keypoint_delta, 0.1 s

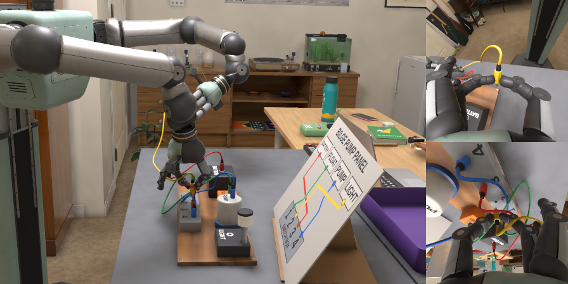R -41 458 1203, 12 94 32, -94 0 34, 5, tips 0 -13 144, 23 78 145, 0 10 146, -23 78 145. L -88 345 1457, -72 54 -43, -29 33 90, 5, tips 0 13 129, 23 -78 145, 0 -10 130, -23 -78 145. Base. Camera 551, 1 28 96, 100 -3 0

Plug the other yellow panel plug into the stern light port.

R501502499493500504503500500t500529482i500500500m500458468r500500499 L500500500501498495498502505t500484490i500500500m500529474r500500500 B500500500
